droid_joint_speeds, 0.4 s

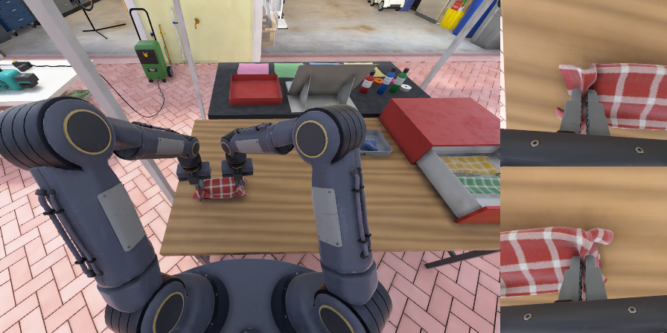R joints -34 53 -2 87 -19 54 39, 459 46 69, -1 0 -100, 11 -99 0, 4. L joints -15 32 -15 107 -18 43 22, 443 199 70, 0 0 -100, 11 -99 0, 5. Torso joints 465. Base. Head 0 52. Camera 49 1 693, 62 0 -78, 0 -100 0

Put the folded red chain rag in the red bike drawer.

[0.00, -0.02, 0.00, -0.01, 0.01, 0.04, -0.01, 0.95, -0.01, -0.03, 0.00, -0.01, 0.00, 0.04, 0.00, 1.00, 0.000, 0.000, 0.000, 0.000, 0.00, 0.00]
